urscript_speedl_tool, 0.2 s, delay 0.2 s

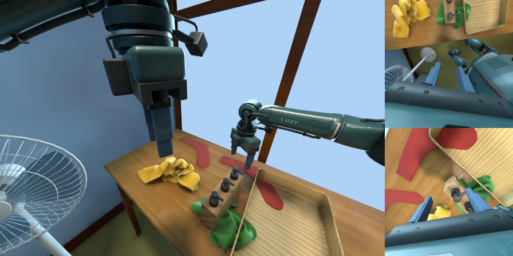R 195 351 409, 1 100 1, 29 1 -96, 82. L -51 109 172, 2 100 0, 50 -1 -87, 39. Base. Camera 546, 0 46 89, 100 0 0

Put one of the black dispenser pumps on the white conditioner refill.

speedl(in_tool([-0.006, 0.006, 0.027, 0.01, 0.01, -0.70]), a=5) # right
rq_move(66) # right
speedl(in_tool([0.000, 0.000, 0.000, 0.00, 0.00, 0.00]), a=5) # left
rq_move(164) # left
set_base([0.000, 0.000, 0.00])
